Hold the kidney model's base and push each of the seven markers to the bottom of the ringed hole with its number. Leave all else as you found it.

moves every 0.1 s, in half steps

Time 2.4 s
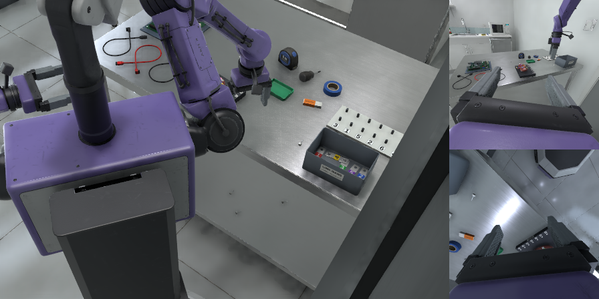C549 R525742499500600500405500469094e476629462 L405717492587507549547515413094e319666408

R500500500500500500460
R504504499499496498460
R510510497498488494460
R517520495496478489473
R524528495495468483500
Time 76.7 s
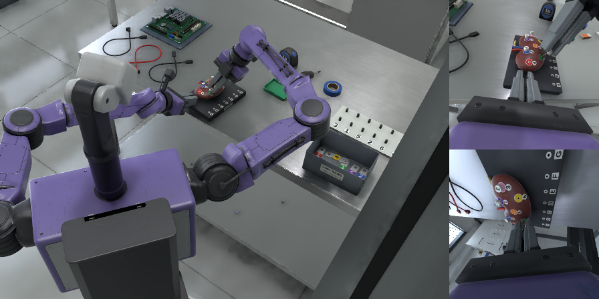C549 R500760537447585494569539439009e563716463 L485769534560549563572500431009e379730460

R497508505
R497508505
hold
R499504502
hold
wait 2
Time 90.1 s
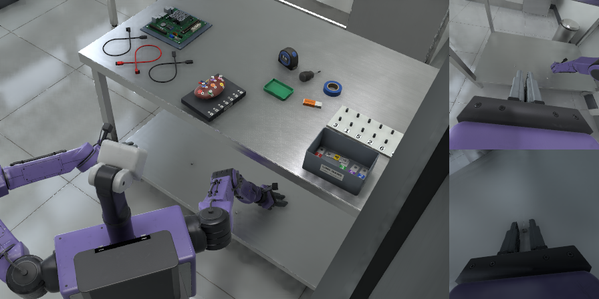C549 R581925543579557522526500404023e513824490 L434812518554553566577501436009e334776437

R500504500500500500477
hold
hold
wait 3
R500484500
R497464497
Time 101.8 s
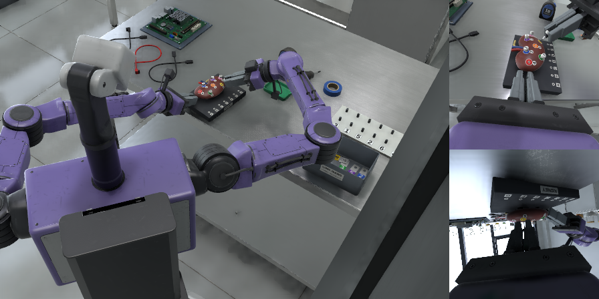C549 R511760547414548520480504402008e570728453 L485769534560550563572499431009e380727460

hold
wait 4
R501502502
hold
R501504502
R499506502
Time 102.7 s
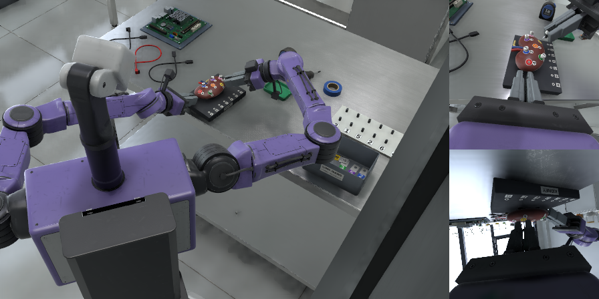C549 R511761547414548520480504402008e570728453 L485769534560549563572500431009e380727460

R497506503
R496508501
R496508501
R496510501
R497508503
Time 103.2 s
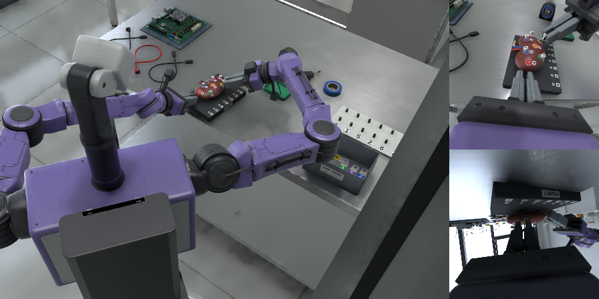C549 R511762547414548520480504402008e570727454 L485769534560549563572500431009e380727460

hold
hold
hold
R498502501500500500510
R498502501500500500507
hold
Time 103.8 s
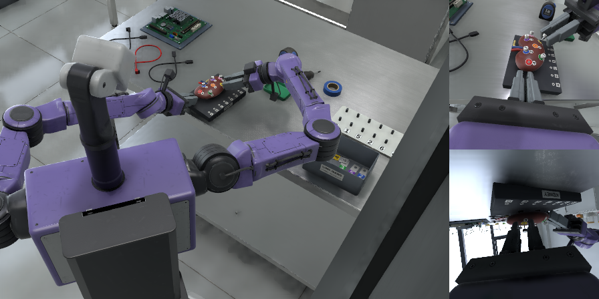C549 R510763547414548519480504402018e570726454 L485769534560549563572500431009e380727460

hold
R500492500
R502476499
R498464499
R492460500
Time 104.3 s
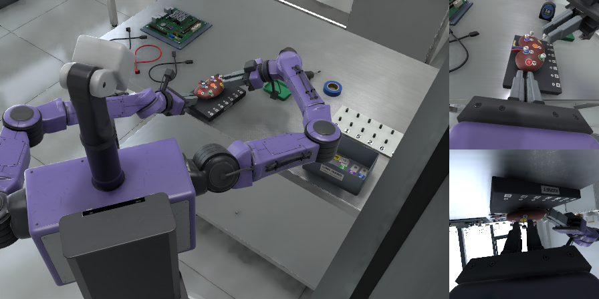C549 R510760547414548520480504402015e570727453 L485769534560549563572500431009e380727460

R488468502
hold
hold
R498498501
R500500500500500500485
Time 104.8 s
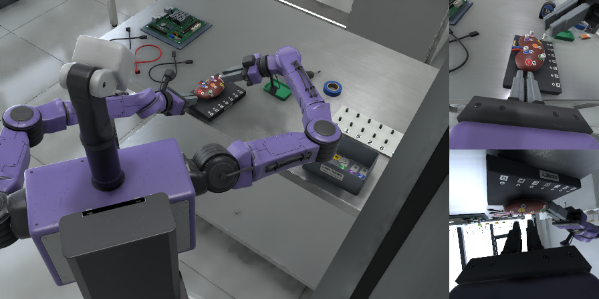C549 R509756547414548520480504402015e570726454 L485769534560549563572500431009e380727460

hold
hold
hold
R498504501
R494510502
R492516502
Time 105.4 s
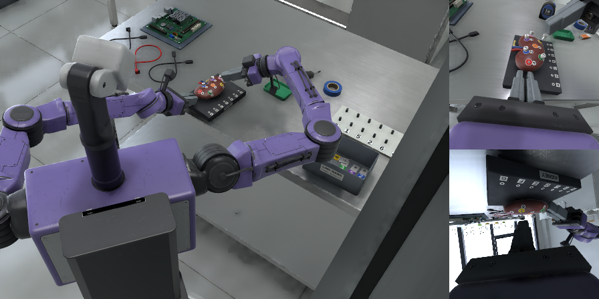C549 R509756547414548520480504402000e570726454 L485769534560549563572500431009e380727460

R490520503
R490518503
R492516502
R494512502
hold
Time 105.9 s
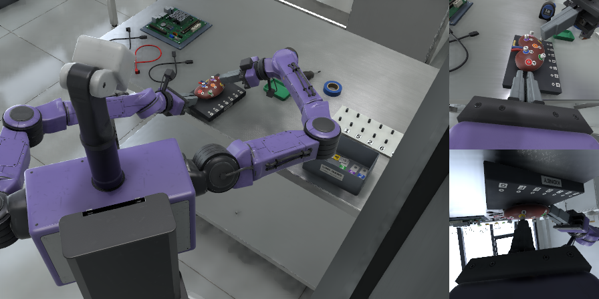C549 R507759547414548520480504402000e569725455 L485769534560549563572500431009e380727460

hold
hold
R506484498 L492480494
R509466495501500498538 L481458487
R481456491507494488500 L451440477
R441462487511490476500 L420438466499498502500
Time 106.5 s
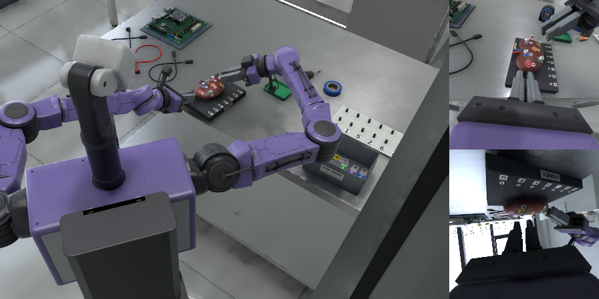C549 R508755547415549520480505402027e570727454 L482764533560550563573500431009e375723460

R402478488514484464500 L390450461
R381494493515484462500 L373464462496496501500
R376508492517482459500 L369476463496494501500
R378514490517482461500 L369480461
R386518483519484461500 L369480461497494503500
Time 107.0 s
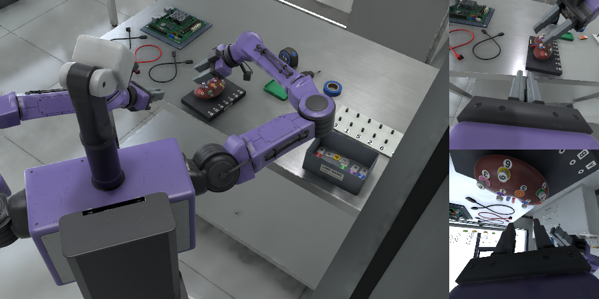C549 R484754545429569516496519402038e564710463 L457756525557551564575499434009e351716452

R392524475519484461500 L371480462
R403532465519484461500 L388482468499496502500
R416540457519486461500 L412486473498496501500
R435550445519488461500 L447492483
R450562434521488460500
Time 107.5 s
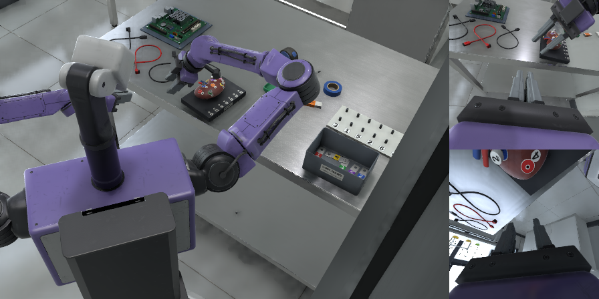C549 R466760539447583519512530405038e551692471 L436752518555552565577499436009e334712439

R466572425521488460500
R476582422521488460500
R481588431522488462500
R482594441522488462500e335418515
R482598455519486461500
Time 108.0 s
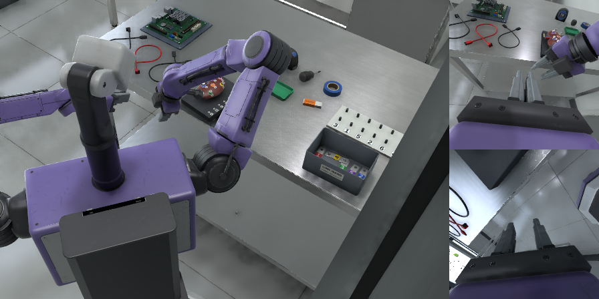C549 R458778523473591531532539414038e527673474 L435752518555553565577499436009e334711438

R484604467519484461500e326486535 L498500501
R481606481519484461500e349526546
R480604489520484464500
R482590495518486469500
R484570496514488477500
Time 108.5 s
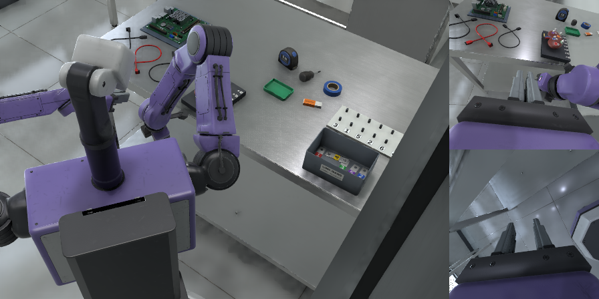C549 R455800519495591542552538424038e495677483 L434752518555553565577499436009e334711438

R489542499510492484500
hold
hold
hold
hold
hold
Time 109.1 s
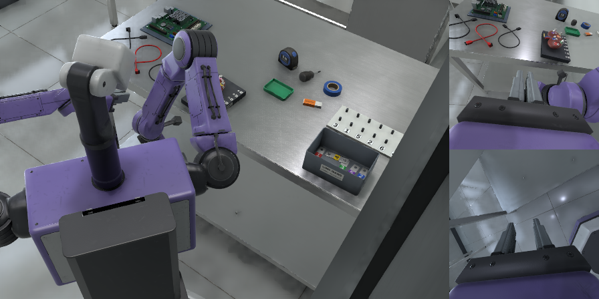C549 R453806518500589545557537427038e488681485 L434752518555553565577499436009e334711438

R502498499
hold
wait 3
R500504500 L500504500
R500510500e502510501 L500510500e500514500
R500518500e502518501 L500518500e500522500
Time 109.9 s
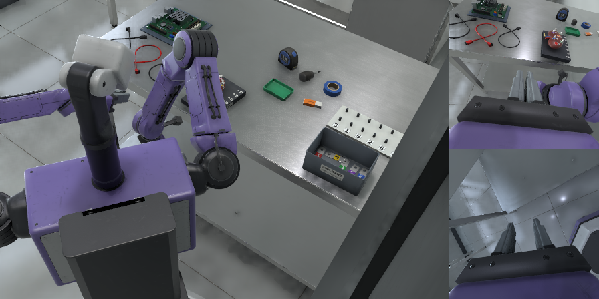C549 R453806518500589545557537427038e489681485 L434753518555553565577499436009e334712438

R500526500e502528499 L500526500e500530500
R500534500e501534498 L500534500e500536500
R500544500e501544498 L500542500e500544500
R500552500e500552500 L500550500e500552500
R500558500e499558502 L500558500e501556502
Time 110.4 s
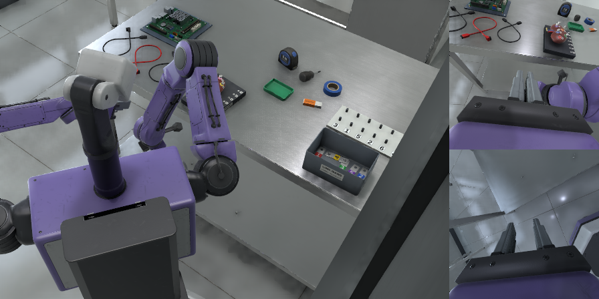C549 R453814518500589545557537427038e489689485 L434760518555553565577499436009e334720438

R500564500e498562507 L500566500e501560502
R500564500e497562505 L499564498e501560502
R500560500e499560502 L500562500e501558502
R500554500e500554500 L500556500e500556500
R499552498e500552500 L502554499e501554502
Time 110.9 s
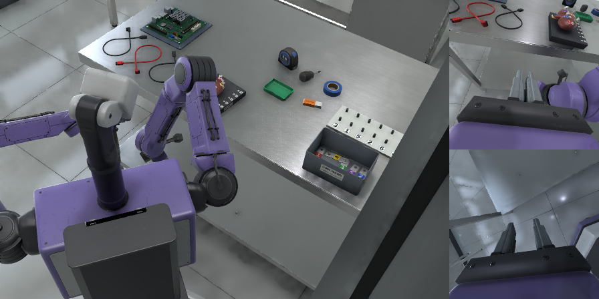C549 R453827518500589545557537427038e489702486 L434774518555553565577499436009e334733438

R499550498e502550499 L502548499e500550500
R500554500e500554500 L499554498e500554500
R500554500e502552499 L499552498e500554500
R500554500e500554500 L500556500e500556500
R500552500e500552500 L500552500e500552500
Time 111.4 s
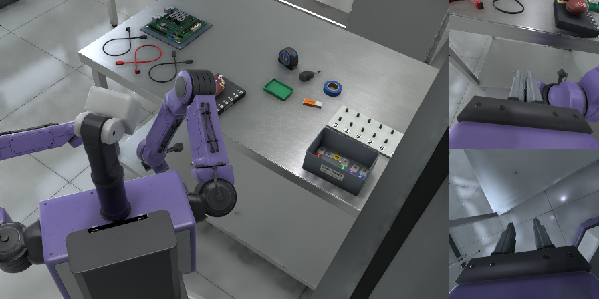C549 R453837518500589545557537427038e489713486 L434784518555553565577499436009e334744438

R500550500e500550500 L500552500e500552500
R502550499e500550500 L500550500e500550500
R500550500e500550500 L500548500e500550500
R500550500e500550500 L500548500e500550500
R500550500e500550500 L500550500e500550500
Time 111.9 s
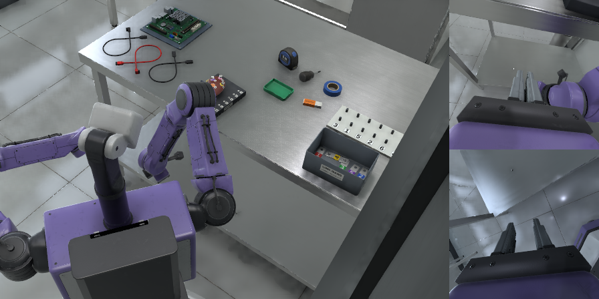C549 R453848518500589545557537427038e489724486 L434795518555553565577499436009e334755438

R500550500e500550500 L500550500e500550500
R500550500e500550500 L500550500e500550500
R500550500e500550500 L500550500e500550500
R500550500e500550500 L500550500e500550500
R500548500e502550499 L500550500e500550500
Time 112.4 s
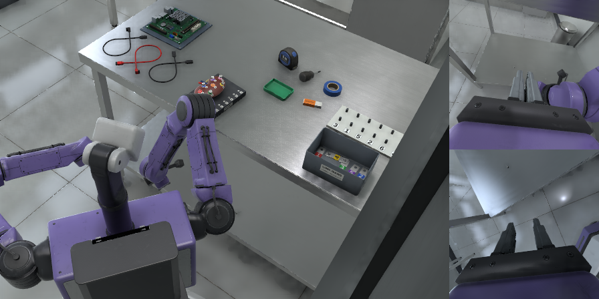C549 R453860518500589545557537427038e489735486 L434806518555553565577499436009e334765438

R500552500e500552500 L500552500e500552500
R500550500e500550500 L500552500e500552500
R499550498e500550500 L500550500e500550500
R500550500e500550500 L500550500e500550500
R500550500e502550499 L499548498e500550500
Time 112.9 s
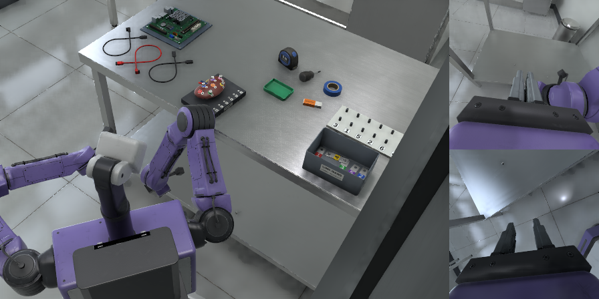C549 R453871518500589545557537427038e489746486 L434817518555553565577499436009e334776438

R500550500e499550498 L500550500e500550500
R500550500e501550498 L500550500e500552500
R500552500e499552498 L500554500e500554500
R500554500e500554500 L500554500e500554500
R500554500e500554500 L500554500e500554500
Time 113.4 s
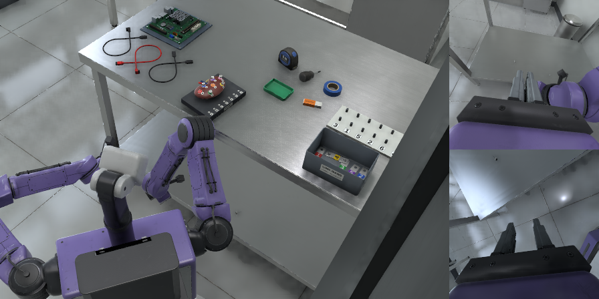C549 R453882518500589545557537427038e489757485 L434828518555553565577499436009e334787438

R500554500e500554500 L500554500e500554500
R500556500e500554500 L500556500e500556500
R500556500e500556500 L500556500e500556500
R502554499e502554499 L502554499e500554500
R500548500e503548497 L502548499e500550500
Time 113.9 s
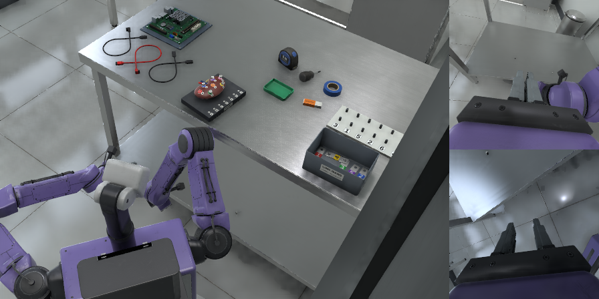C549 R453893518500589545557537427038e489769486 L434840518555553565577499436009e334799438

R500540500e505542494 L499538498e500544500
R500530500e503532495 L499530498e499536498
R500522500e501522498 L500522500e500524500
R500514500e500514500 L500514500e500514500
Re500508500 Le501506502
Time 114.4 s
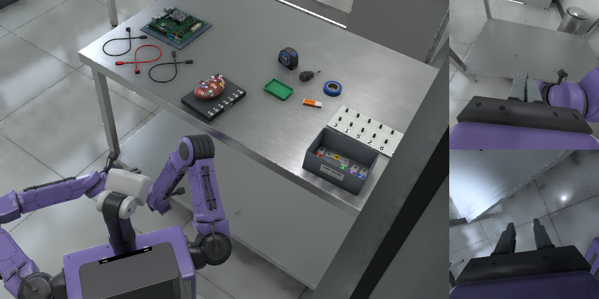C549 R453899518500589545557537427038e489775485 L434846518555553565577499436009e334806438

hold
hold
hold
R508504520503496495500
R518508545507492488500
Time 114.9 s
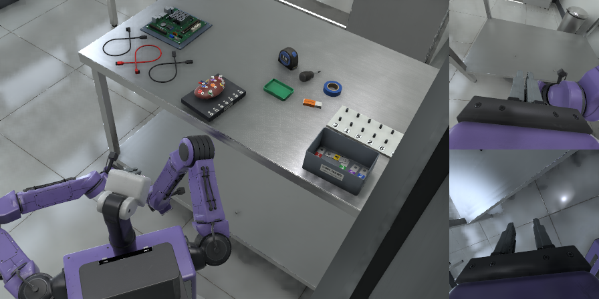C549 R454900520501589546559537428038e489776485 L434847518555553565577499436009e334806438

R529514579511484480500
R536518602515480474500
R541520619518476469500
R545522624519476467500
R545520626519476467500
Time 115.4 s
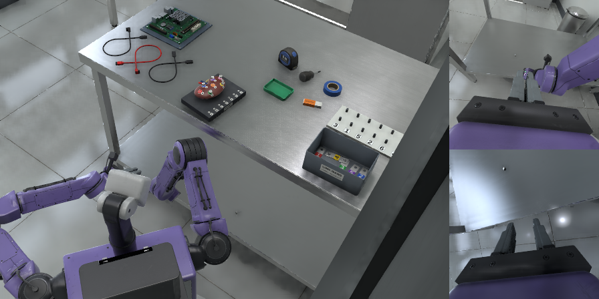C549 R461904540509583555574532440038e484782487 L434847518555553565577499436009e334806438

R545520626519476467500e482560524
R545520624519476467500e487564525
R545520624519476467500e489570524
R543520627519476467500e492576523
R543518627519474467500
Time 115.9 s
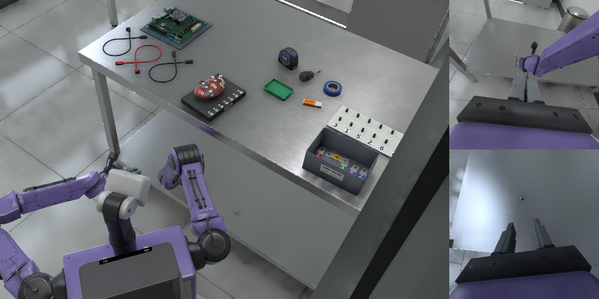C549 R471908566517572567589518458038e481796493 L434847518555553565577499436009e334806438

R541518626519474467500
R539520620520476469500
R534528603517480474500
R527536582512484479500
R517544555
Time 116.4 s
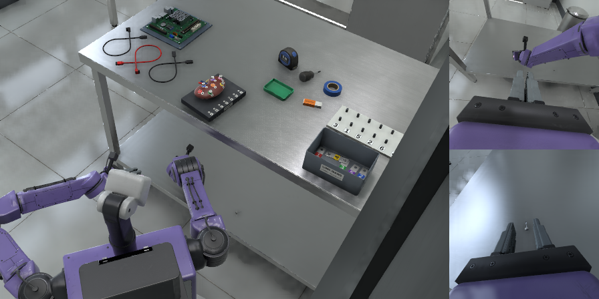C549 R479915592520559579597501475038e481816496 L434847518555553565577499436009e334806438

R511544534
R505534515
R502518506502500499500
hold
hold
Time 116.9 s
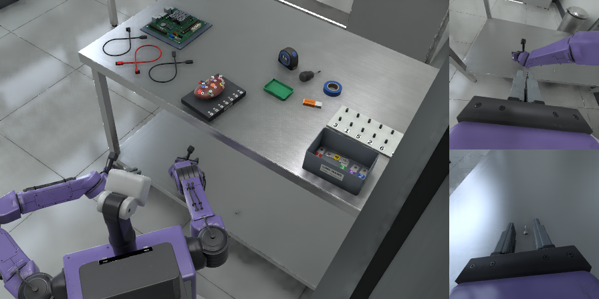C549 R480920595520557579597500476038e482826495 L434847518555553565577499436009e334806438

hold
hold
R501512502500500500485
R501524502
R501530502
R501526502
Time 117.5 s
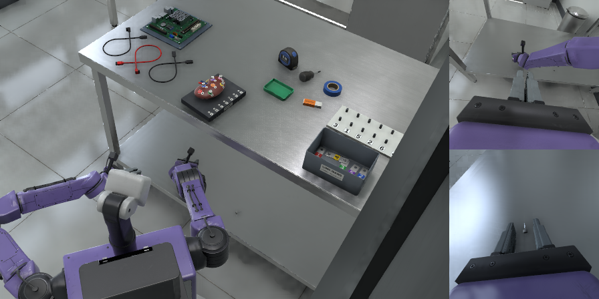C549 R480923595520557579597500476038e482830495 L434847518555553565577499436009e334806438

hold
hold
R500502500
R500502500500500500477
hold
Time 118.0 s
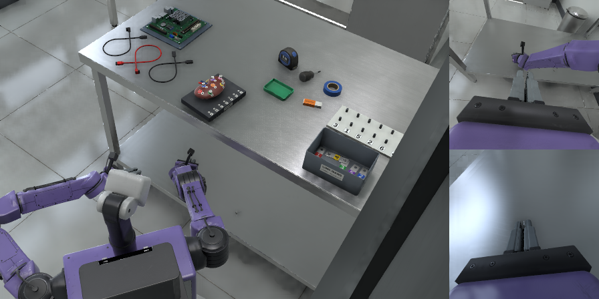C549 R480925595520557580597500476008e483833494 L434847518555553565577499436009e334806438

hold
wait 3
R499478498
R500456492499502502500
R496436466499508511500e493396512
R493436429498516520500
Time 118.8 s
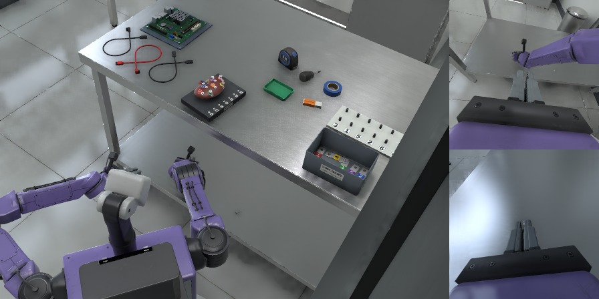C549 R480918592520558579596503474008e481825496 L434847518555553565577499436009e334806438

R487450395498524528500
R483464378498528534500
R480476368499530536500
R482482367499530536500e515420489
R482482365497530537500
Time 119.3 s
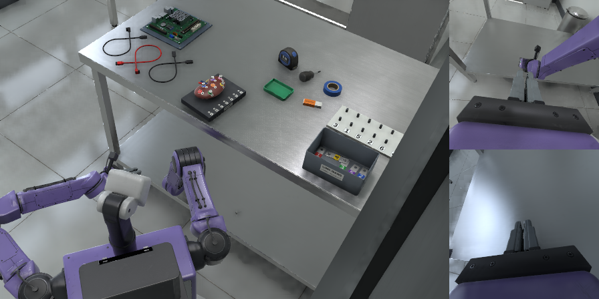C549 R476911569520563575587523457008e482801494 L434847518555553565577499436009e334806438

R482482367497530537500
R480482366497530537500
R480482366499530536500
R480482368499530536500e522458489
R481482372499528536500
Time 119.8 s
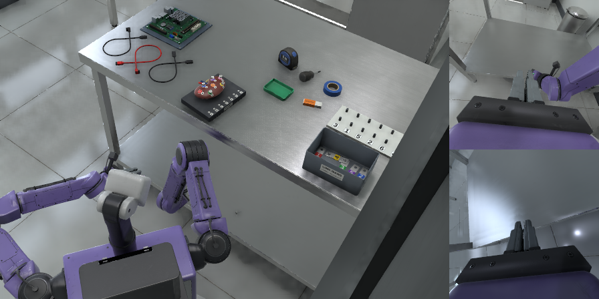C549 R472907538517570570565545439008e485789491 L434847518555553565577499436009e334806438

R484484388497524532500
R485488410497520524500
R492492446498512515500
R496498474
hold
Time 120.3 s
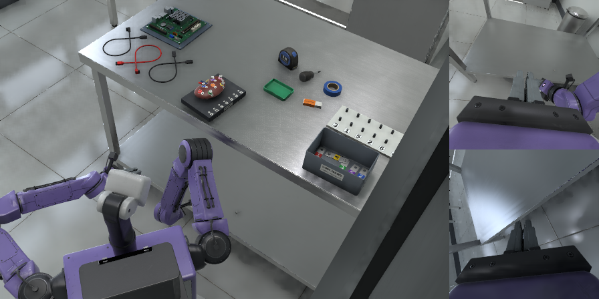C549 R470905524514573567551553432008e488785490 L434847518555553565577499436009e334806438

hold
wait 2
R500496500 L500496500
R500488500e502490501 L500488500e500490500
R500478500e502480501 L500478500e500480500
R500468500e501468502 L500468500e501468502
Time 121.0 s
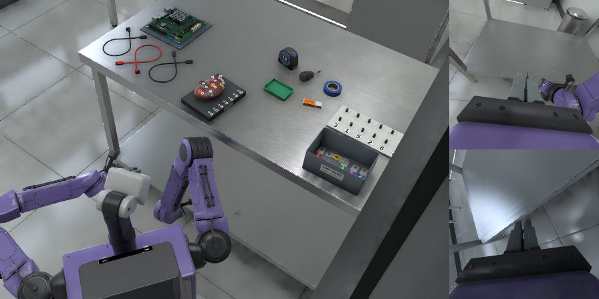C549 R470903524514573567551553432008e488784490 L434845518555553565577499436009e334805438

R500460500e498460501 L500460500e501458502
R500450500e500450500 L500450500e500450500
R500440500e501442498 L500440500e500444500
R500432500e503434495 L500432500e500438500
R500434500e503434495 L500432500e500438500
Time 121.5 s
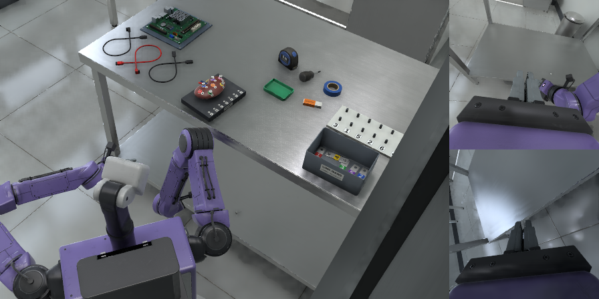C549 R470891524514573567551553432008e489773490 L434833518555553565577499436009e334794438

R500440500e501442498 L500440500e500442500
R500446500e500448500 L500446500e500446500
R500446500e500448500 L500448500e500446500
R500446500e500446500 L500446500e500446500
R500448500e498448501 L500448500e500448500
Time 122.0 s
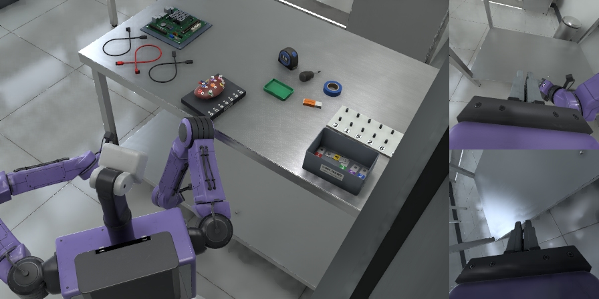C549 R470880524514573567551553432008e489760490 L434822518555553565577499436009e334782438

R500446500e498448501 L500446500e500446500
R500444500e500446500 L500444500e500444500
R500446500e500446500 L500446500e500446500
R500448500e500450500 L500448500e500448500
R500450500e498452501 L500450500e500450500
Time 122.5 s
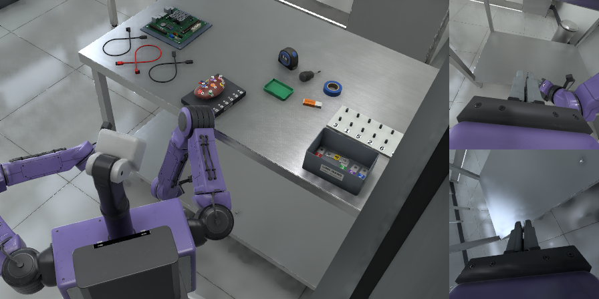C549 R470867524514573567551553432008e489749490 L434809518555553565577499436009e334771438

R500448500e500448500 L500446500e500448500
R500448500e500448500 L501446498e500448500
R500448500e500450500 L499448498e500448500
R500450500e498450501 L500452500e500450500
R500448500e498448501 L500450500e501448502
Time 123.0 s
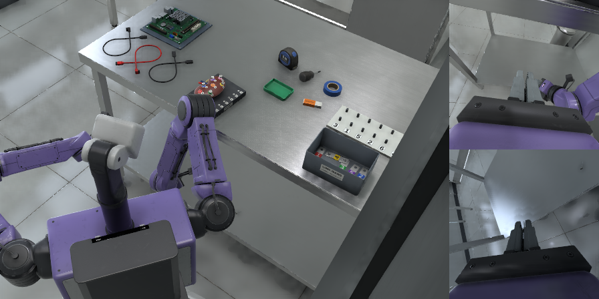C549 R470856524514573567551553432008e489738490 L434798518555553565577499436009e334760438

R500446500e498448501 L500448500e501446502
R502442499e500444500 L500442500e500444500
R502444499e500446500 L500444500e500444500
R500444500e500444500 L500442500e500444500
R499446498e500446500 L500444500e500444500
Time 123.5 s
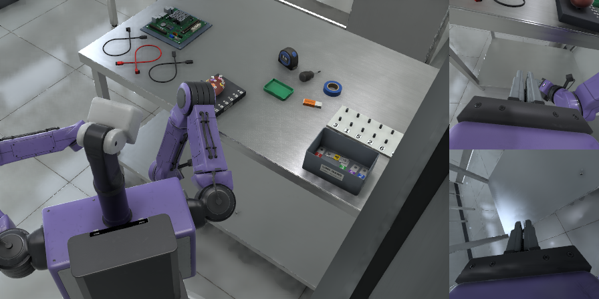C549 R470845524514573567551553432008e489726490 L434787518555553565577499436009e334748438

R500446500e500448500 L500446500e500446500
R500446500e500448500 L500446500e500446500
R500446500e500448500 L500446500e500446500
R500446500e500448500 L500446500e500446500
R500450500e499452502 L500452500e501450502
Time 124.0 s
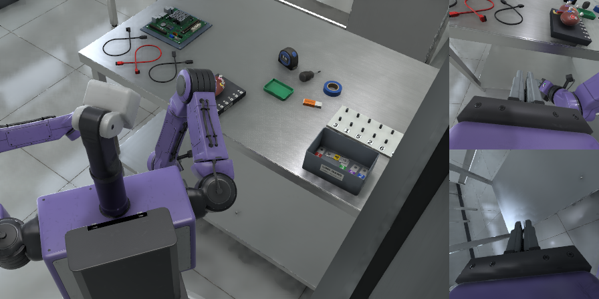C549 R470833524514573567551553432008e489715490 L434775518555553565577499436009e334736438

R500458500e495458506 L500458500e501454502
R500468500e495468506 L500468500e501464502
R500480500 L500478500
R500488500
hold
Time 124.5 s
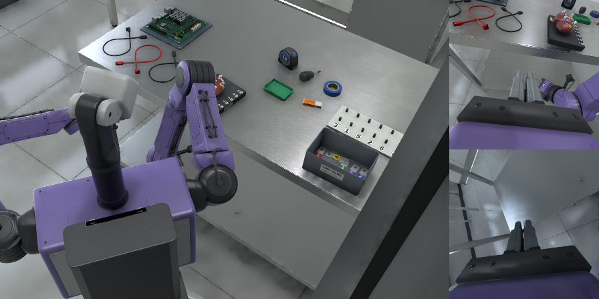C549 R470828524514573567551553432008e488709490 L434770518555553565577499436009e334730438

hold
hold
hold
R496480495497506505500
R493458490495512510500
R486428481489520518500
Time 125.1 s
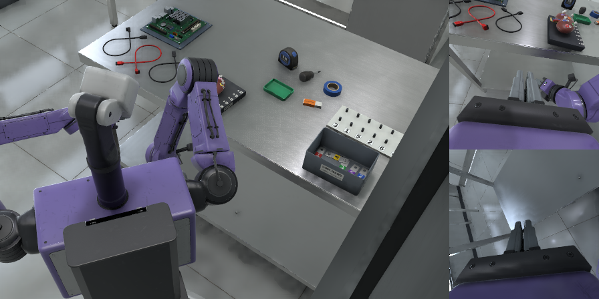C549 R469825523514574566548553430008e490706489 L434770518555553565577499436009e334730438

R482406476486526523500
R479392473484528528500e570410443
R477386474484530528500e581414435
R475384480480528529500e591428434
R470382492478524530500e599444434
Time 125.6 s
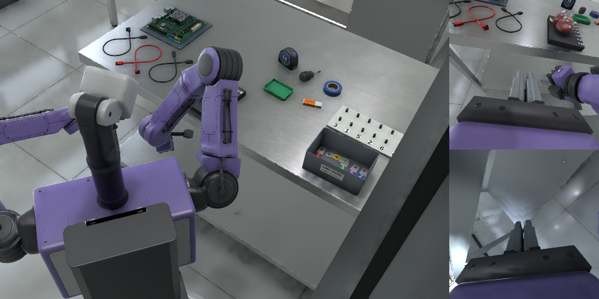C549 R465801518511584553520551416008e504688477 L434770518555553565577499436009e334729438

R468382510475518533500e609470448
R463384528473510534500e613498465 L504498501
R463390549470500532500e606524490 L520496504
R464398566470492530500e590544512 L541492512501502502500
R470408578470486530500e573558526 L569486521500504500500
